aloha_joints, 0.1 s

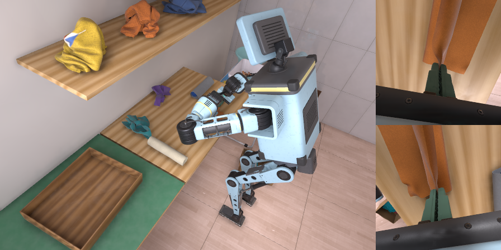R joints 71 21 -66 125 -143 113 172, 394 -66 78, 27 -1 -96, 96 -5 28, 2. L joints 93 41 -87 131 52 -92 -4, 400 139 78, 27 0 -96, -96 5 -27, 2. Torso joints 398. Base. Camera -97 1198 1149, 35 -63 -69, -82 -57 10
[1.625, 0.712, -1.518, 2.289, 0.910, -1.602, -0.067, 0.02, 1.243, 0.375, -1.160, 2.187, -2.496, 1.976, 3.008, 0.02, 0.398, 0.000, 0.000, 0.000]

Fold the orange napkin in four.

[1.624, 0.712, -1.519, 2.288, 0.907, -1.600, -0.067, 0.02, 1.243, 0.375, -1.160, 2.188, -2.497, 1.976, 3.008, 0.02, 0.398, 0.000, 0.000, 0.000]
